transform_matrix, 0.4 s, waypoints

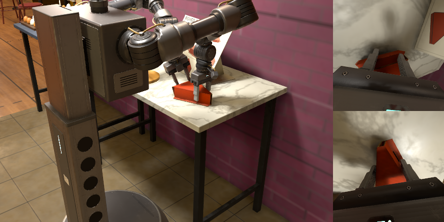R 459 -112 826, -1 3 -100, -100 -6 1, 61. L 463 26 852, 34 -11 -93, 90 -26 36, 50. Base. Camera -537 -1165 1497, 53 71 -46, 79 -61 -2
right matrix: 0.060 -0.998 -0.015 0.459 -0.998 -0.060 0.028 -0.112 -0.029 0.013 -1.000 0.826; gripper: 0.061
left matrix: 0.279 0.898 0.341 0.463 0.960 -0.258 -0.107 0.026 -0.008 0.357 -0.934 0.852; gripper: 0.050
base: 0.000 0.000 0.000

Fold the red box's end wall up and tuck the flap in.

right matrix: 0.061 -0.998 -0.005 0.459 -0.998 -0.061 0.028 -0.112 -0.029 0.004 -1.000 0.825; gripper: 0.056
left matrix: 0.099 0.913 0.395 0.462 0.971 -0.002 -0.237 0.020 -0.216 0.407 -0.887 0.855
